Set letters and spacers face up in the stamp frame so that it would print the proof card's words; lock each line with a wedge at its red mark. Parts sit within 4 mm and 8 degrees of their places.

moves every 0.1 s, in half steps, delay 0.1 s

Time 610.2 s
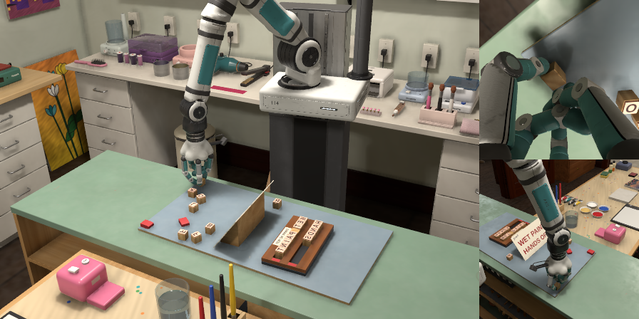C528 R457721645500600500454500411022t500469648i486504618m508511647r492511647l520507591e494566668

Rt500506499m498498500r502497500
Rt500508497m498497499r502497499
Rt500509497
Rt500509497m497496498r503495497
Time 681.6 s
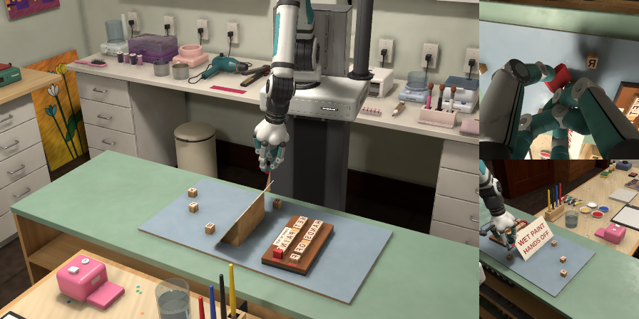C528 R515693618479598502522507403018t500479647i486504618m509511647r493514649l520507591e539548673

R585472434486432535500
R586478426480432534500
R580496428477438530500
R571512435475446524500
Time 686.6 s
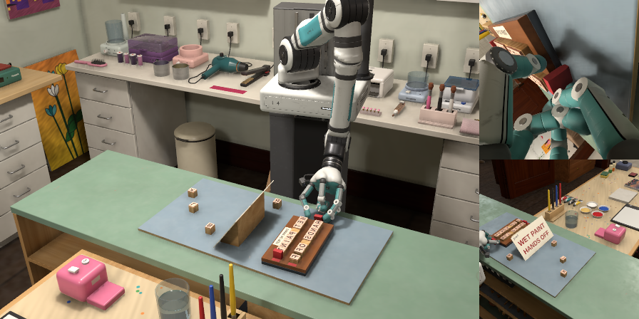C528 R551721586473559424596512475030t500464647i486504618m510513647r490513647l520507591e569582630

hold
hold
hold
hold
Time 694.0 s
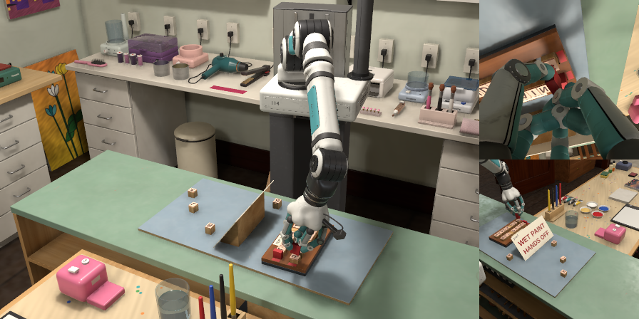C528 R527709535471595512407469521018t500477648i486504618m509511647r493513649l520507591e545598617

hold
hold
R500506502498502498500
R500516502498506498500
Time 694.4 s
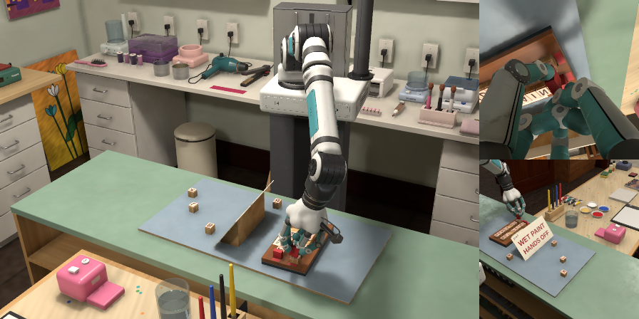C528 R527709534471595513408469524018t500477648i486504618m509511647r493513649l520507591e544600616

R500520502498506498500
R500516502
R502508500
R504502500498500498500
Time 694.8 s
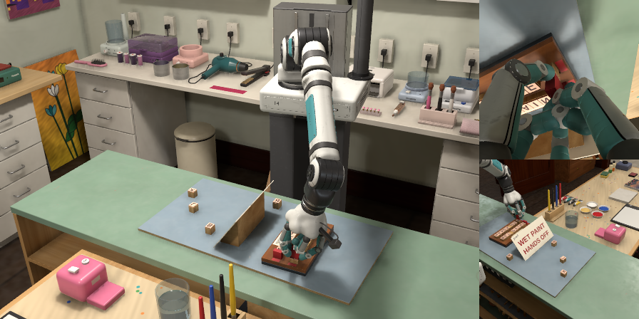C528 R527713534473595513408470527018t500478648i486504618m509511647r493513649l520507591e544603615

R500502502493500489500
R491504505490500481500
R485508509488500477500
R487508509488500479500
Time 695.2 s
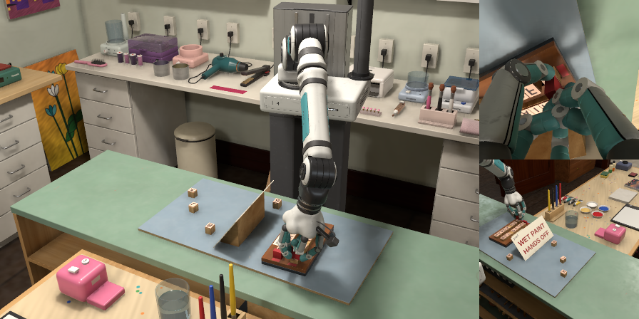C528 R527714534482598508406480528018t500478648i486504618m509511647r493513649l520507591e542600616

R491508507491500487500t500498500i497501496
R497506506497500494500t500496500
Rt500495500i498501497
R500506504r502494498
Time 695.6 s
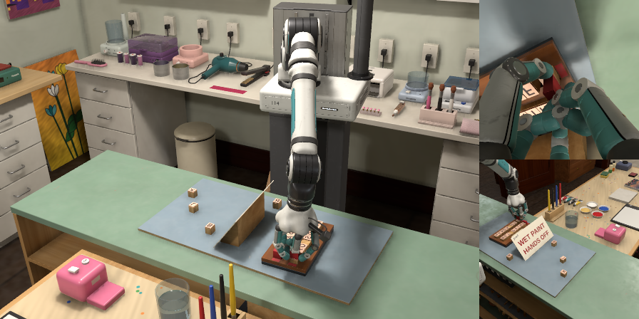C528 R526715535490599503405490529020t500474648i485505617m509511647r493511648l520507591e538596618

Rt500500499r502496498
Rt500505498
hold
hold
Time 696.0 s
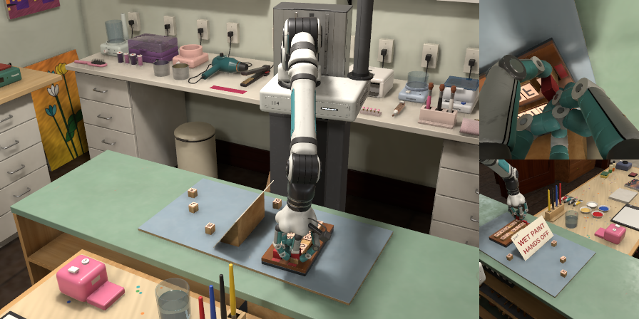C528 R526715534491600503405490529019t500473647i486505616m509511647r493510648l520507590e538597618

Rt500509497
hold
Rt500499499i499500500m501502500r499502500
Rt500495500i500499500r498502500
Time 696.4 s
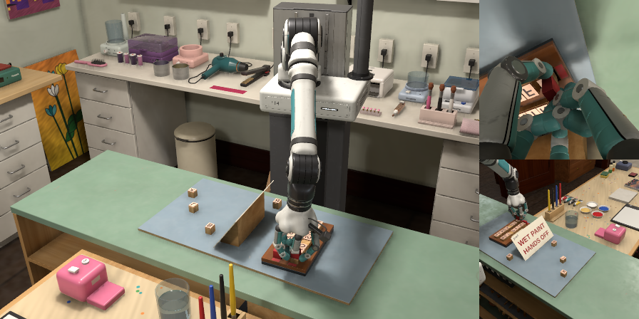C528 R526715534491600503405490529019t500475647i486506616m509512647r494510648l520508590e538597618

Rr497501500
Rt500495500r497501500
Rt500495500i499500500r499501500
Rt500495500
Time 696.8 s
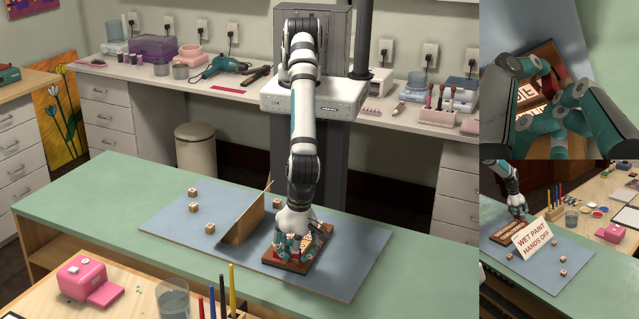C528 R526715535491600503405490529026t500469647i486505616m510513647r491512648l520507590e538597618

Rt500495500r501500500
Ri500501500
Rt500497500i500501500
Ri500500499
Ri499500500
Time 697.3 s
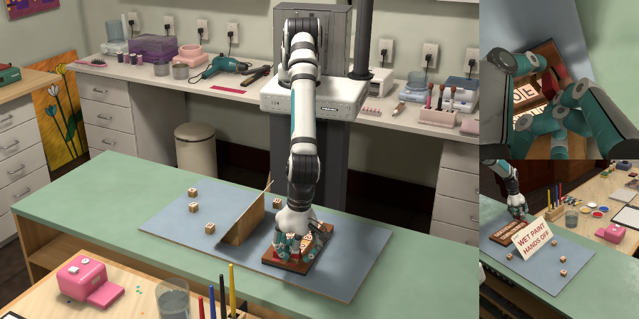C528 R526715535491600503405490529030t500463647i486505617m510513647r491512648l520507590e538597618

hold
Rt500499501i499500500
Rt500498501
hold
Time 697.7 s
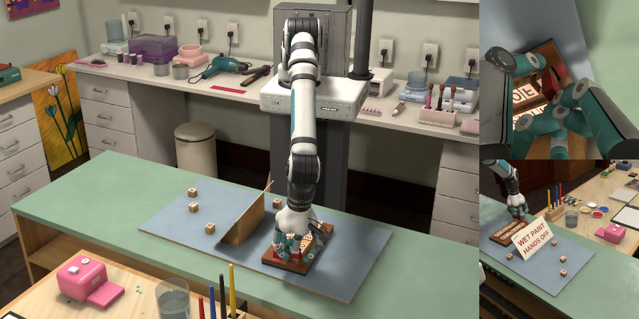C528 R526715535491600503405490529030t500462647i486505617m510513647r492512648l520507590e538597618

hold
R501504506
R501504508i500500499
R501504508i500500499
R501502506i500500501
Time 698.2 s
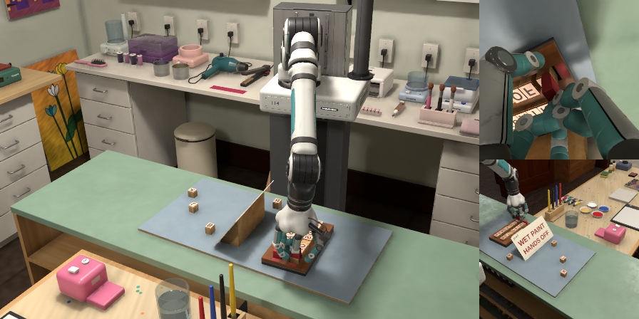C528 R526715535491600503405490529031t500460648i486505616m510513647r492512648l520507590e538596618

R501500506i500500501
R499498506
R500496504500500498500
R498492502498498496500
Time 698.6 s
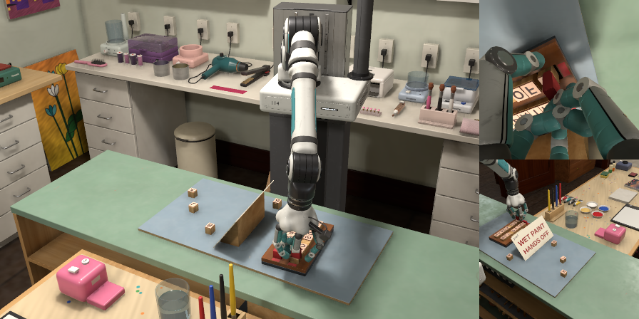C528 R526715535491600503405490529031t500460648i487505617m510513647r492512648l520507590e538596619

R496486502497496492500t500502499
R494480501497496490500t500503499r499501500
R494476501497496488500i499501498r498502500
R498482502497498492500
